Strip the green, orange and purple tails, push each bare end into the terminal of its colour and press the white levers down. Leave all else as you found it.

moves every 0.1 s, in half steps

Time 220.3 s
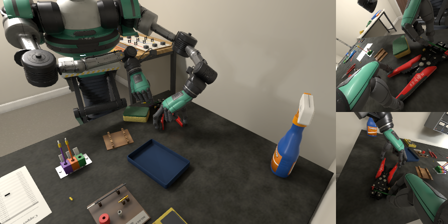C533 R484609439532594508519502402000t516540625i517555625m506544567r490542559l478541554e398559406 L505609401498600497598503522092t515507623i523403627m506397626r490460561l478460555e521560487

hold
Li500503500
Li500501500
Li500500499
Li500499500
Li500498499
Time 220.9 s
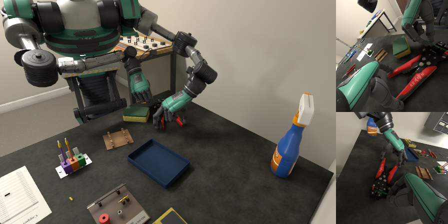C533 R484609439532594508519502402000t516540625i517555625m506544567r490542559l478541554e398559406 L505609401498600497598503522092t515507623i523403627m506397626r490460561l478460555e521560487

Li500498499
Re498510504 Li500498499
Li500497499
R502500500
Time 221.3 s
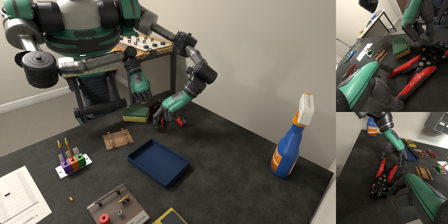C533 R484609439532594509519502402000t516540625i517555625m506544567r490542559l478541554e398560407 L505609401498600497598503522092t515507623i523402627m506397626r490460561l478460555e521560487

R502498500 Lt501495501i500496499
hold
Li500496499
hold
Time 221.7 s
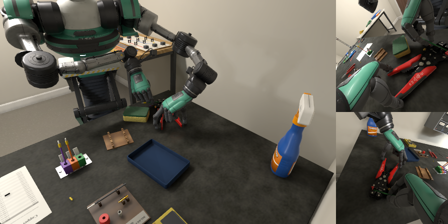C533 R484609439532594509519502402000t516540625i517555625m506544567r490542559l478541554e398560407 L505610401498600497598503522092t515504624i523398626m506397626r490460561l478460555e521560487

Lt500497500i501500500
Lt500497502i500501500m500499500r500500505l501501505
Lt500498501i500503500
Lt500499500m500499499
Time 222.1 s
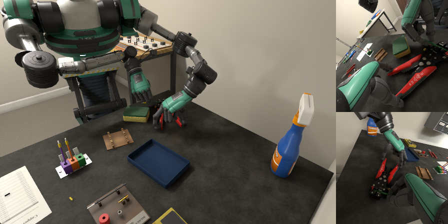C533 R484609439532594509519502402000t516540625i517555625m506544567r490542559l478541554e398560407 L505610401498600497598503522092t515504625i524398625m506396626r490460565l479461559e521560487

Lt500493501i500501501m500502500l500500501
Lt500486502i500504502m500506501r500500497l500500497
Lt500481501i500508502m500509501
Li499509503r500500497l501500497
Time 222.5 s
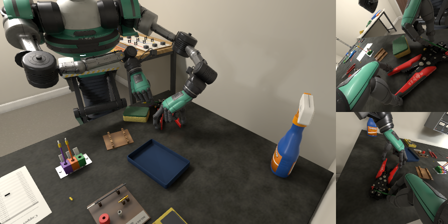C533 R484609439532594509519502402000t516540625i517554625m506544567r490542559l478541554e398560407 L505610401498600497598503522087t514500625i524399626m506397626r490460564l479461557e521560487

Lt501486500r500500497l501499497
Lt502486500i499509502m500509500
Lr500500497l500500498
Lt502485500i500510501r500499497l500500498
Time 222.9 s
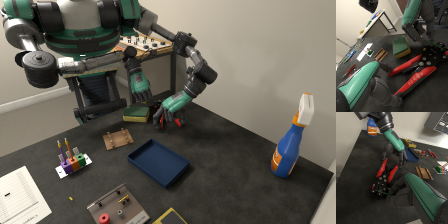C533 R484609439532594509519502402000t516539625i517554625m506544567r490542559l478541554e398560407 L505610401498600497597503522084t514499625i523400626m506399625r490460560l479460554e521560487

hold
Lr500499497l500499498
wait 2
Rt501505498i500497499 Lt502483501i499508502r500499499l500499499
Rt500501500i500499500
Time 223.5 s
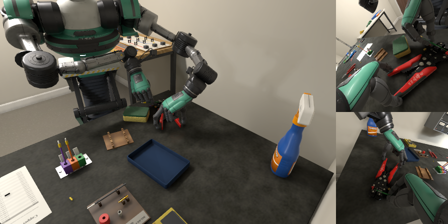C533 R484609439532594509519502402000t516539625i517554625m506544567r490542559l478541554e398560407 L505610401498600497597503522084t514499625i524401626m506400625r490458557l478459552e521560487

Rt500499500i500501500
Rt500499500i500501500
Rt500498500i500502500
Rt500498500i500503500
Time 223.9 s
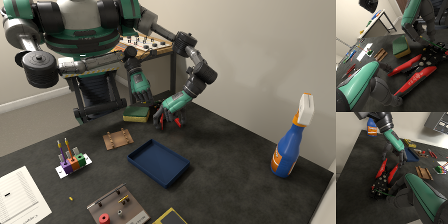C533 R484609439532594508519502402000t515537625i517555625m506544567r490542559l478541554e398560407 L505610401498600497597503522084t514499625i523401626m506400625r490458556l478458551e521560487

Rt500494500i499506500m500500502r500500501l500499501
Rt500495499r500499504l500498503
Rt500497499m500500502r500499505
Rm500500502r500499505l501499503
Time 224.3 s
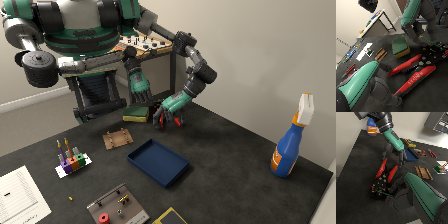C533 R484609439532594508519502402005t515532625i516561625m506544569r490541562l478539556e398560407 L505610401497600497598503522084t515499625i523401626m506400625r490458556l478458551e521560487

R500496500t500501500m500500502r500500502e498506502
R500476500m500500502r500500502l501500502e496512504
R500460496t500504500i500497500m500500504l500500502e492514503
R498460476501502494500t500505500i500496500
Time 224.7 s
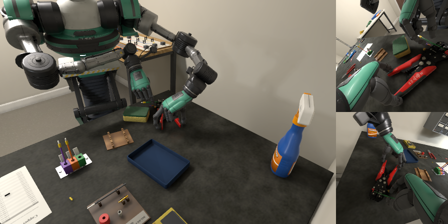C533 R484606439532594509519502402005t515532624i516561625m506544571r490540565l479539558e397562407 L505610401497600497598503522083t515499625i523401626m506400625r490458556l478458551e521560487

R497472450501504486500t500505500i500496500
R496490420502508478500t499505500i500495500
R496502400501510472500t499505500i500495500e428502463
R495508390501510470500t500505500i501495500e420502465
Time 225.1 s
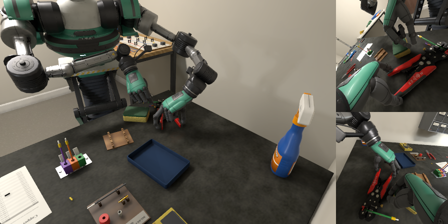C533 R484601427542590508516502401000t515539625i516556626m506544574r490540566l479539560e386562401 L505610401497600497597503522083t515499625i523401626m506400625r490458556l478458551e521560487

R497506390501508470500t500503499i500497499e423504473
R498508394503510470500t501507498i501493498m500500498r500500498l500501498e428506481
R497514404501508472500i501493498m500500497r500500497l501500497e441510490
R499530432500506480500t501505499i501495499m500500497r500500497l501500497e460514500
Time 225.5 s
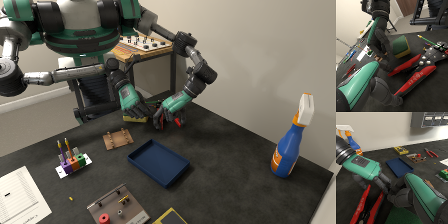C533 R485603403563578506509500400000t515542624i516553626m506544572r490540564l479539558e372563397 L505610401498600497597503522083t515499625i523401626m506400625r490458556l478458551e521560487

R502544462501504488500m500500497r500500497l501501498e483520508
R509542487i501495498m500500497r500501498e501518510
R512530499r500501498l500501499
R510512503
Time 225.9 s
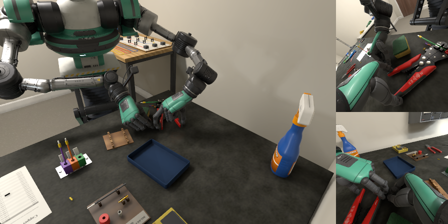C533 R487610397567574505507500400000t515541625i517552626m506544569r490541561l479540556e371567398 L505610401497600497597503522083t515498625i523401626m506400625r490458556l478458551e521560487

R504504502
hold
Rt500504498 Lt500485500i500509502r499499499
R502500500 Lt500478500i500512502m500510501r499499500
R506500501i501496499 Lt501463496i500520502m499518500
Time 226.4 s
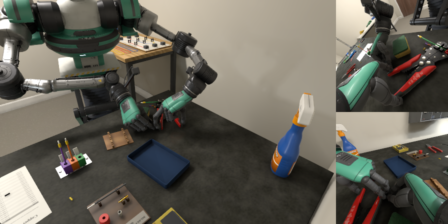C533 R487611398567574505507500400000t515541624i517552625m506544568r490541561l479540555e372567399 L505610401498600497597503522083t515498625i524401626m506400625r490457556l478458551e521560487

R512500501 Lt502456493i499524502m499522499
R514500501 L496500500500502500500t503456492i499524501m500523499
R516500502 L492502499500506500500t503456492i499525501
R517500504 L486504497502508500500i499524501
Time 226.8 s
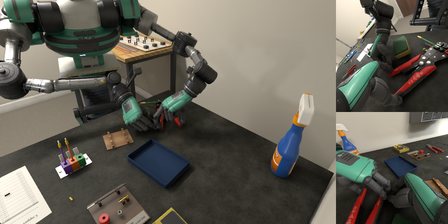C533 R489611398567574505507500400000t515542624i517552626m506544568r490541561l479540555e373567399 L505609401497600497598503521079t516498625i524404626m505404626r490457556l478458551e521560486

R517500506t501512495i502488495 L484506498502508500500t502454492i499521501m500518499
R519500508t504526487i506474486 L480508498502508500500
R523500508t506538476i509462474m500500498r500501498l500500498 L478510496500510498500
R525500510t506533479i509466477m500500497r500500497 L476512496502510498500
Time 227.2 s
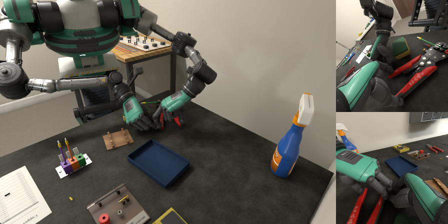C533 R490611398566575504506500400000t514545622i517552625m506544568r490542560l479540555e375568400 L504609401497600497598503518078t517502624i523408627m505409626r490457556l478458551e520560485

R527500511t505524486i507473485m500500497r500501497l500501498 L472512497502510500500
R529500511t504515492i505481491m500500497r499501497l500501498 L469516495502510500500
R529500513t503505497i503489496m500500497l500501498 L467518495502512498500
R534500515t502497500i502498500m500500497r500501498l500501498 L465518495502512498500
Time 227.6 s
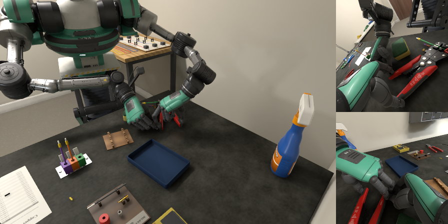C533 R491611398566575503505500400000t512546621i516553625m506544564r490543557l478541552e376568400 L503608401497600496599504514076t519505624i523413627m504415626r490457556l478458551e520560484

R536498517t502495501i502499501m500501498e531496505 L463520493504512498500
R536498517t504511495i504482492m500501502r500500501l501499501 L461520494504512500500
Rt506526486i508468481r500499502 L461522494504512500500
Rt508534480i510462473m500500502r500500501
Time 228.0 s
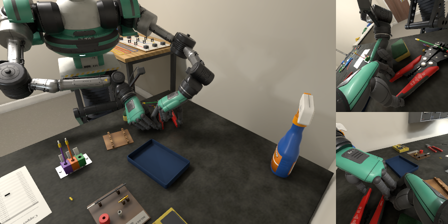C533 R491611398567575503504500400000t512546620i516553625m507545564r490542557l479541552e377568400 L501608400496600496599505509063t518502624i523422628m504425625r490457556l478458551e519560482

Rt508532481i510462474m500500499l500501500
Rt508531482r500501499l500501499 L472520497504506496500
Rt503489505i500500501m500499510r500498509l500498508
Rt503492505i500498501
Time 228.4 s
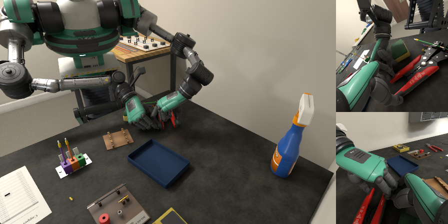C533 R491611399567574503504500400000t512550619i516554625m507545564r490543557l478542552e377568400 L501608400496600496600504509057t518497625i523423627m504428625r490457556l478458551e519560482

Rt505503499i503485494m500500507r500498506l501499505
Rt506521489i507468482m500500498r500500498l501501498 L473522495
R534500515t508531480i510458472 L471524495
R536500517m500500497r500500497 L471524495
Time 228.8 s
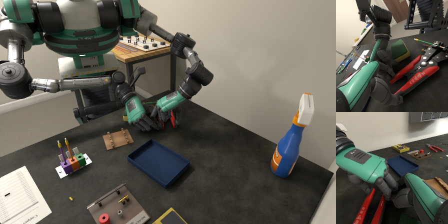C533 R492611399567574503504500400000t512550620i516555626m507544571r490541563l479540557e377568400 L500609400496600496600504508055t517496625i523425627m504429624r490457556l478458551e519560482

R536498519t508529482m500500497r500500497l500500498
R536498517m500500497l500500498 L469526495
R536498517t509528483m500500497r500500497l500500498
Rm500500497r500501497l500501498
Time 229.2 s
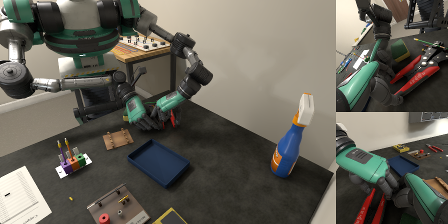C533 R492611399566575503504500400000t511552619i516555625m507544568r491540560l479540554e378568401 L500609400497600496600504509055t518497625i522425627m504430623r490457556l478458551e519560482

Rm500500497l500501498
Rm500500497r499501498l500501498
Rm500500497r499501498l500501498
hold
R534500515m500500498r500502499
R529500513 L476522496
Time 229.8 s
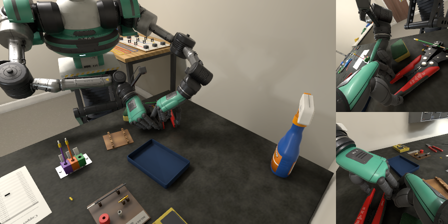C533 R492611399567575503504500400000t511552619i516556626m507545563r490543556l478542551e378568401 L500609400497600496600504509055t518497625i522425627m504429623r490457556l478458551e519561482

R525500510 L480520496
R519500506 L484518498
R512502503 L488514499e497496492
R506502501 L492512499
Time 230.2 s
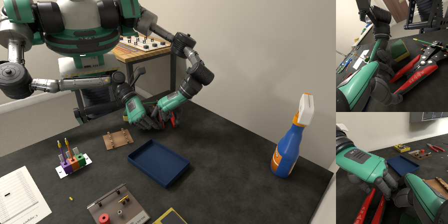C533 R492611399567574504506501400000t511552619i516555625m507545563r490543556l478542551e377568400 L501608401496600496600504508055t518493625i523421628m504425624r490457556l478458551e519560482

R498500500t509526484i509460476 L492510499
R486494497t507515492i506470485m500500502r500499502l500499501
R474484500t505494502i502491496m500499507r500498507l501498506 Lt502457488i499514498m501510498
R475460512498496502500t504481505i499506500m500500507l500499506e482480484 Lt504455484i499525494m501518495
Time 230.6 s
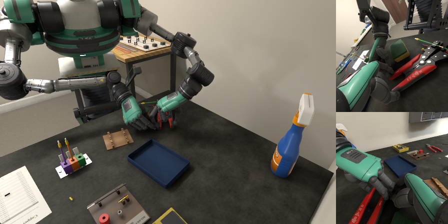C533 R487610399566575505507501400000t511547621i516555625m507544568r490541560l479540555e373568399 L500609400496600497600504507053t514483625i523414627m505416625r490457556l478458551e519559482

R481440532499494506500t504482504i499509500m500499504r500499504l500499504e494470482 Lt505458485i498528494m501522494
R484444564497488514500i499507500m500500502r500500502l500500502e511472487
R483464592496482522500i500499498m499500502r500500502l500500502e526480496 Lt506458483i498530494m499514497
R482488606497480528500i500499499e539490504 Lt508463485i497535493m500504500
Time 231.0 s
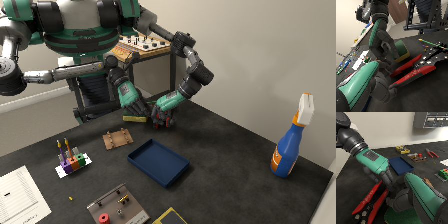C533 R483602412557582509515500401008t515531624i515565625m506544571r490541564l478540558e374563397 L500608400496600497600505507032t511472623i525412626m506438620r490457556l478458551e519559481

R484490608499480528500i500496499m500500502r500500502e547492510 L498516502t509465486
R482492602499482528500i500498500m500500502l501499501e550492513
R481494592499484526500m500500502r500499501e550494515
R487494572498488520500r500499501e542496514 Lt510466486i496538492
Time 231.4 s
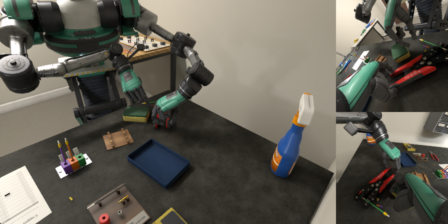C533 R479601432540591513526503404007t515531624i515563625m506544573r490541566l479539559e383561399 L500608400495600497600505507032t511472623i525412626m506440620r490457556l478458551e519559481

R491496549499490514500i500499500m500500501e529498511
R496496524
hold
hold
Lt511466486
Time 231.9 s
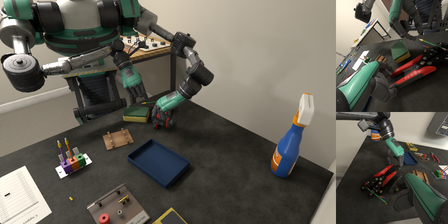C533 R477600437535593514529503404007t515531624i515562625m506544574r490540566l479539559e387561401 L500608400495600497600505507032t511472623i525412626m506440620r490457556l478458551e519559481

hold
hold
L500516504500500500500
L502518504501500506500t512466485
L502520504499500508500
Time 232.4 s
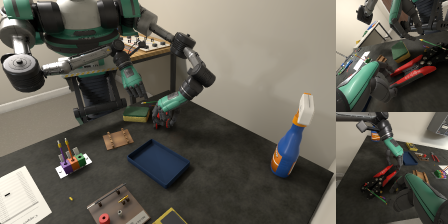C533 R478600437535593514529503404007t515531624i515562625m506544574r490540566l479539559e387561401 L500608400492600497599508507032t512472623i525412626m506440620r490457556l478458551e519560481

L500520502499502508500
L500520502499500508500
L498520502501500508500
L498518502501500506500
